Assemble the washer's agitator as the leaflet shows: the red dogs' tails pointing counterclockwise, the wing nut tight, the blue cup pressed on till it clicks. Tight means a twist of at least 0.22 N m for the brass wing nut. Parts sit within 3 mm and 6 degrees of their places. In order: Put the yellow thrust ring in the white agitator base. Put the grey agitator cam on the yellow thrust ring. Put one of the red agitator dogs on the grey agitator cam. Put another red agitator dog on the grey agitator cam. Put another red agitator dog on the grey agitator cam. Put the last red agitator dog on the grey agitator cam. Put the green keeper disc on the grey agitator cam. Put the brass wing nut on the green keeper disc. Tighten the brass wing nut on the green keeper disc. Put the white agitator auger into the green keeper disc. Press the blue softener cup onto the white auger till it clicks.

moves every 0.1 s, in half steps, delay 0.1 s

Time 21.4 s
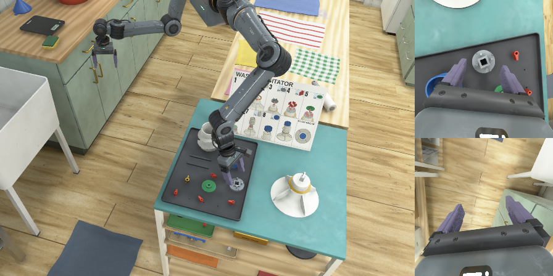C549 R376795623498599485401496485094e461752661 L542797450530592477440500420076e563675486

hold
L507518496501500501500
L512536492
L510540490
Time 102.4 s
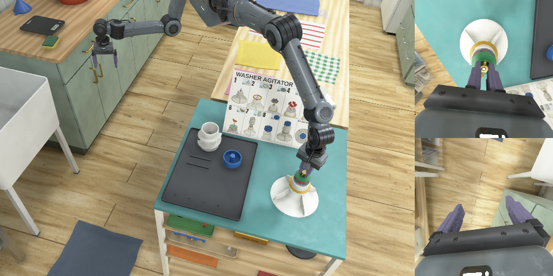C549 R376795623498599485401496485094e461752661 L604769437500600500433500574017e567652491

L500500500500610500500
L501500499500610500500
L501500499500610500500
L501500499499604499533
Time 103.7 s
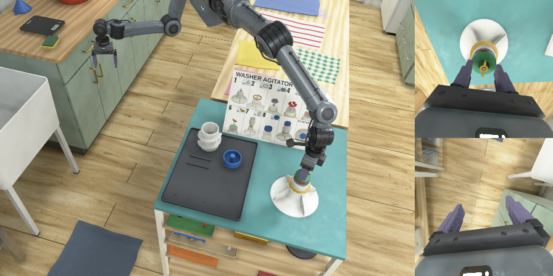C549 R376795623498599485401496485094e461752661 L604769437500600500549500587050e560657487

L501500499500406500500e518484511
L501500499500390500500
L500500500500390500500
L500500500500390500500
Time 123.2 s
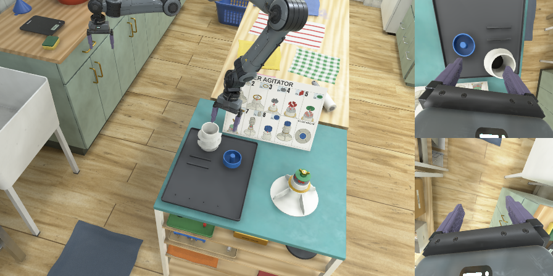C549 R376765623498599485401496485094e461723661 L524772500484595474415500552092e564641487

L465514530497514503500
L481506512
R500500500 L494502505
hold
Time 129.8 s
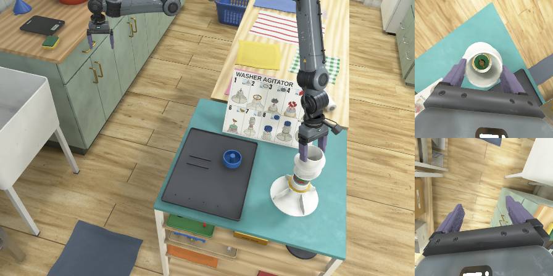C549 R376765623498599485401496485094e461722661 L604744437517594471414500448076e575617497

L501532499
L501532501
L500530500
L500532500
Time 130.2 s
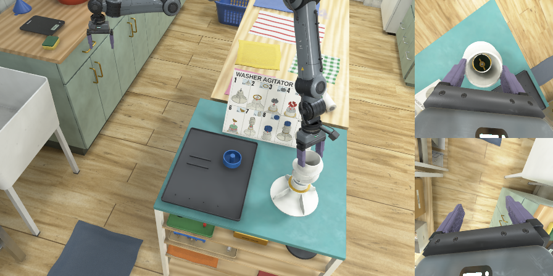C549 R376765623498599485401496485094e461722661 L604751437517594471414500448076e575623495

L500532500
L500530500
L500530500
L500530500
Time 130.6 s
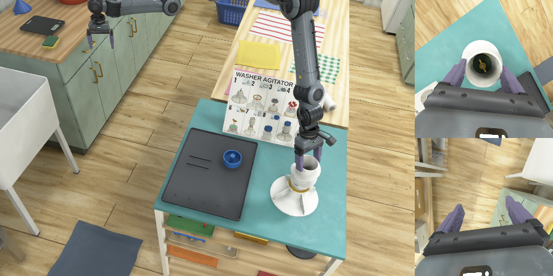C549 R376765623498599485401496485094e461722661 L604758437517594471414500448076e573629492

L500524500
L500516500
L500508500
hold
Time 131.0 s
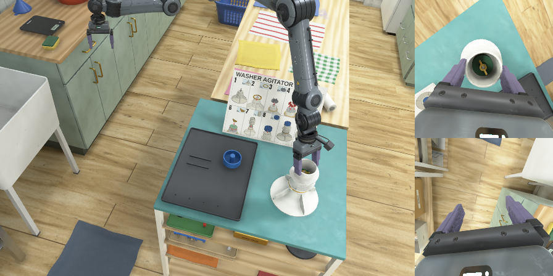C549 R376765623498599485401496485094e461722661 L605763437517594471414500448076e572632491

hold
L500500500500500500514
hold
hold
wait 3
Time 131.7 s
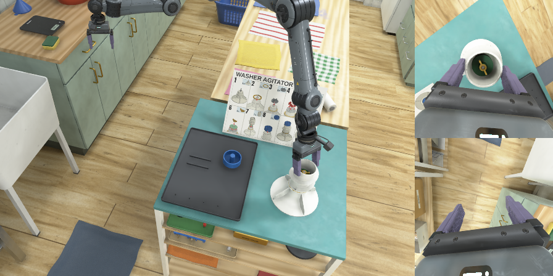C549 R376765623498599485401496485094e461722661 L605763437517594471414500448090e572633491

hold
hold
L500482500
L497462503
L478456515500504500500e520450522
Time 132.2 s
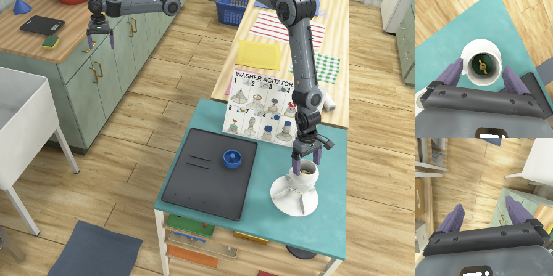C549 R375765623498599485401496485094e461722661 L604761437517594471414500448090e572631492

L456466532500508500504
L433498548500510500500
L418530559500512500500
L410548562500516500500
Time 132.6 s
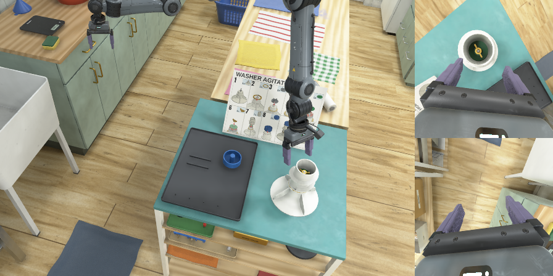C549 R376765623498599485401496485094e461722661 L591758447515594470411500455090e575622495

L414554560500516500500
L414556560500516500500
L415556562499518499500
L415556562499518499500
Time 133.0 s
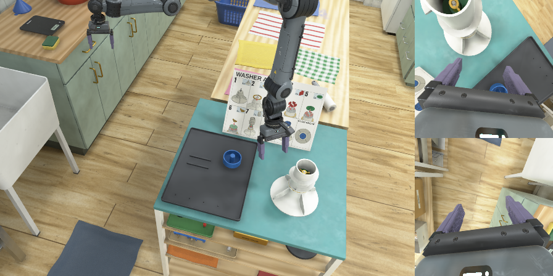C549 R376765623498599485401496485094e461722661 L574768459512594468406500465094e573627493

L414558560500516500500
L416556559500516500500
L416556559500516500500
L419554556499514501500
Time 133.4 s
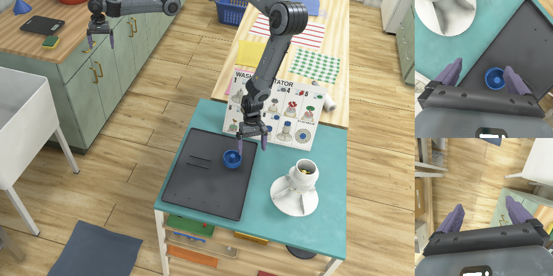C549 R376765623498599485401496485094e461722661 L555781472508594466402501478094e567639488

L426548552499512501500
L446534539500508500500
L465522524500504500500
L484512509500502500500
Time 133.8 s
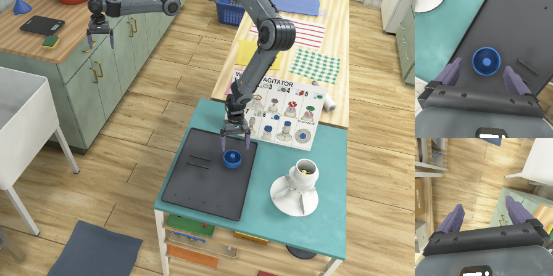C549 R375765623498599486401496485094e461722661 L540791482505593465401500486094e560653486

L494506505
hold
hold
hold
L502516493
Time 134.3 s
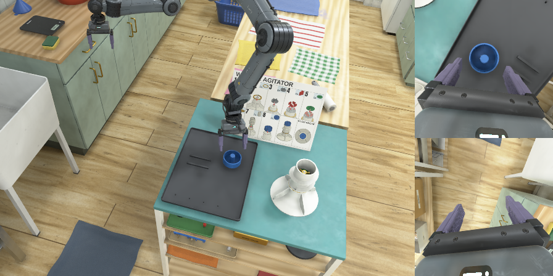C549 R376765623498599485401496485094e461722661 L539791483505594465401500486094e560654486

L502532487
L499540487
L501538486
L502534487
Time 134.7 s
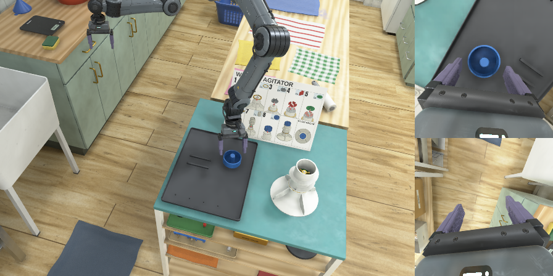C549 R376765623498599485401496485094e461722661 L540797481505594465401500486094e557659486

L502530490
L500524492
L500518494
L500510494
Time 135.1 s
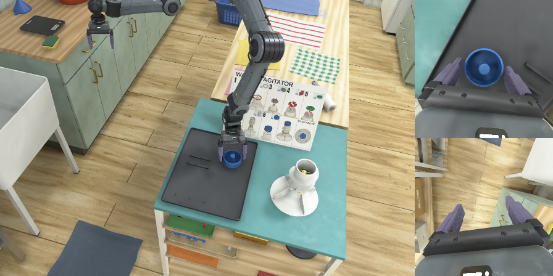C549 R376765623498599485401496485094e461722661 L540804478505594465401500486094e554665486

hold
hold
hold
L500500500500500500479
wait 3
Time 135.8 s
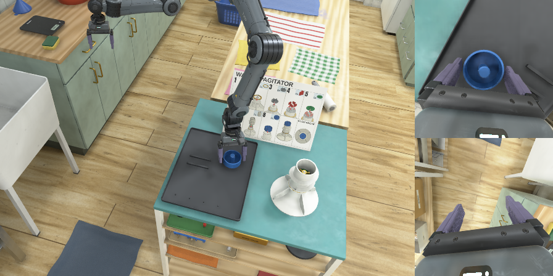C549 R376765623498599485401496485094e461722661 L540805478505594465401500486094e554666486

hold
hold
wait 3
L500498500500500500490
hold
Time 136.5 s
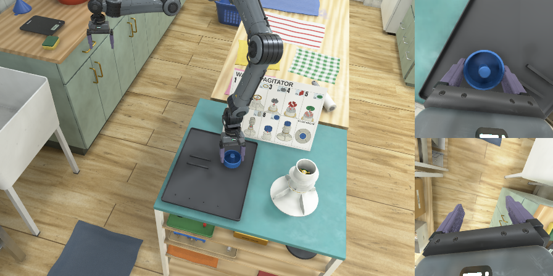C549 R376765623498599485401496485094e461722661 L540805478505594465401500486079e554666486

L500500500
hold
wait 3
L500482500
L500460500
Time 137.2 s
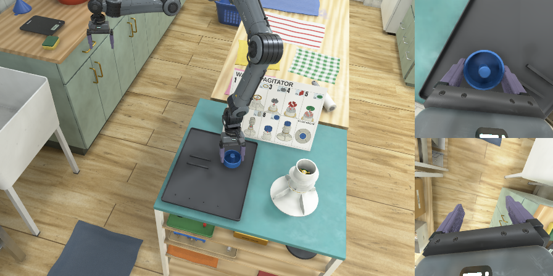C549 R376765623498599485401496485094e461722661 L540805478505594465401500486079e554666486

L500432497
L503412497
L517400489500496500500
L533400480500492500500
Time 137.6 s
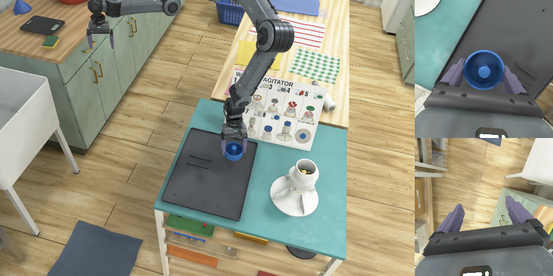C549 R376765623498599485401496485094e461722661 L541789477505594465401500486079e560653486

L557414464500488500500e551412523
L577432451500486500500
L587444444501484501500
L591448443500484500500
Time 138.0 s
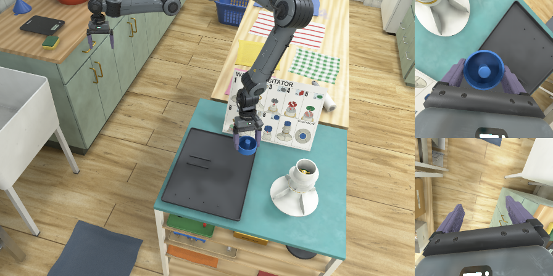C549 R376765623498599485401496485094e461722661 L554771469508594466403500476079e570634490

L590450441500482500500
L593452441500480500500
L594452440499482499500
L593452441499482499500
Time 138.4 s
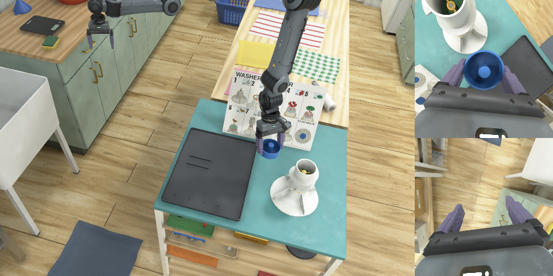C549 R376765623498599485401496485094e461722661 L575760456513594467407500463079e575622495

L593454441500482500500e513480518
L593458441500484500500e511490512
L589472443500486500500e507508502
L580488448499488499500
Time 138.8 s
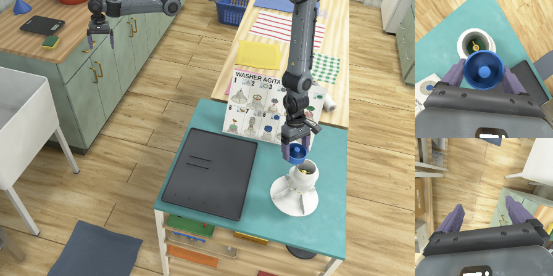C549 R376765623498599485401496485094e461723661 L595750443517594469413500451079e578618499

L549510468499492499500
L520524487
L504522496500498500500
L503510500
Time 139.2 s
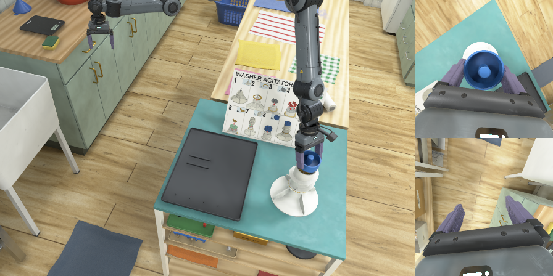C549 R375765623498599485401496485094e461722661 L605753437519594470415500447079e577624496

hold
hold
hold
L499506501
L499512501
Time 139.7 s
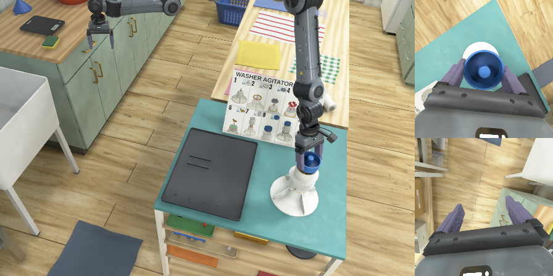C549 R376765623498599485401496485094e461722661 L605754437519594470415500447079e577624496

L499516501
L500516500
L499514501
L498512504
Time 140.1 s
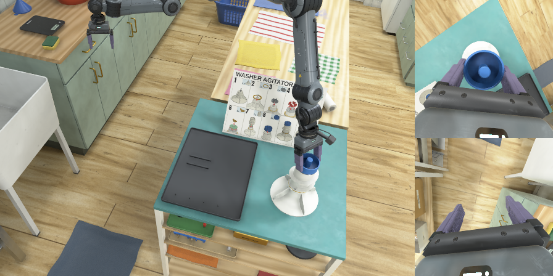C549 R376765623498599485401496485094e461722661 L605757437519594470415500447079e576627494

L497512506
L495516507
L494520508
L494522511
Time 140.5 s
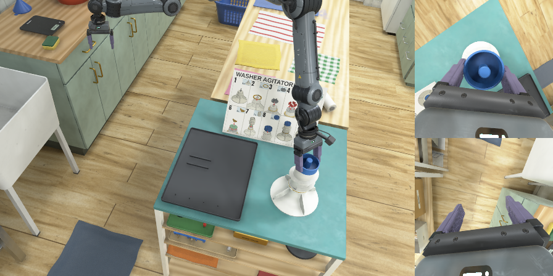C549 R376766622498599485401496485094e461722661 L605758437519593470415500447079e576627494

L494522511
hold
hold
L494518508
L496512504
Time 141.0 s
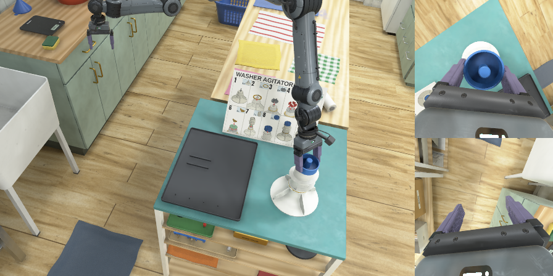C549 R376766622498599485401496485094e461722661 L605758437519593470415500447079e576627494

L497506503500500500500
L499500501
L499496499
L499492499
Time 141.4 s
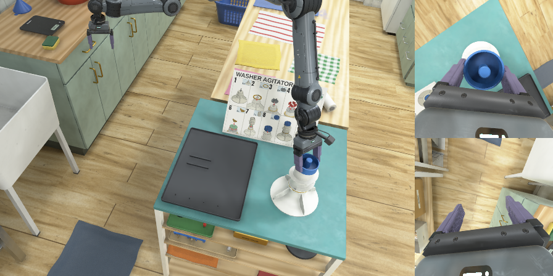C549 R376765623498599485401496485094e461723661 L604758437519593470415500447079e576627494

L501490499
hold
hold
hold
L500502500
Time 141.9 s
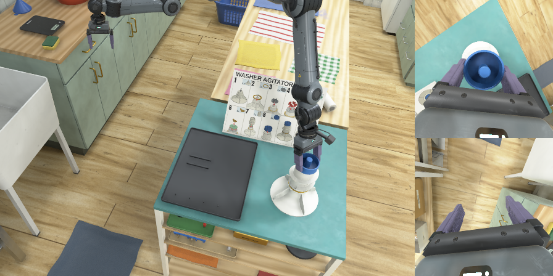C549 R375765623498599485401496485094e461722661 L604756437519593470415500447079e576626495

L500506500
L500506500
L500502500500500500515
hold
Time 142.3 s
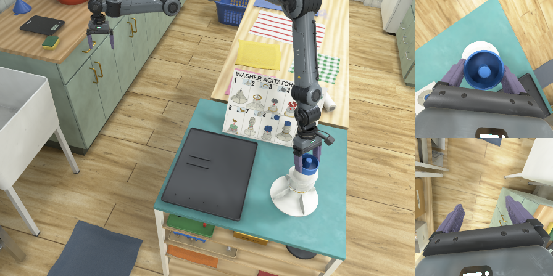C549 R376765623498599485401496485094e461722661 L604758437519593470415500447079e576627494

hold
hold
hold
hold
L500502500
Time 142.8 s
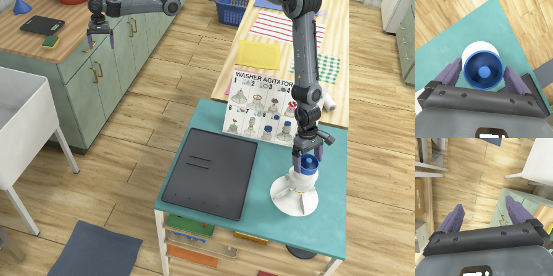C549 R376765623498599485401496485094e461722661 L604757437519593470415500447094e576627494

hold
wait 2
L500476500
L499448501
L498430504
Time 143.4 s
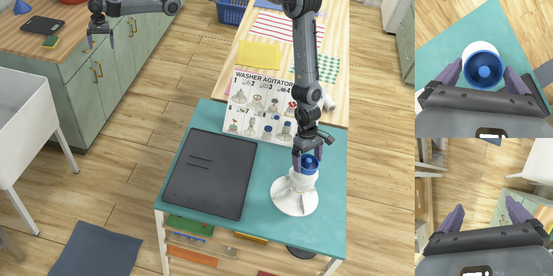C549 R375765623498599485401496485094e461722661 L604754437519593470415500447094e577622496

L494424511
L489422518
L485424522
L486438521e507446537
